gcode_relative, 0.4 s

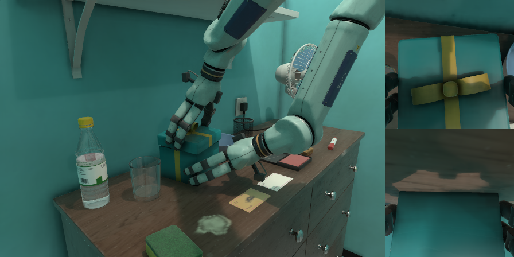R 770 -67 35, 85 17 -50, -18 98 4, 125, tips 0 -76 177, 15 71 179, -15 72 178. L 819 -52 135, 42 4 -91, 20 -98 5, 133, tips 0 80 177, 15 -76 178, -15 -76 178. Camera 315 438 334, 69 -68 -26, -71 -71 -2

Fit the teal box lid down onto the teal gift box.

T1 G91 G1 X0.0 Y0.0 Z0.0 A0.0 B0.0 C0.0 S109.9
T2 G91 G1 X5.0 Y-3.3 Z-6.3 A0.0 B0.0 C0.5 S117.8
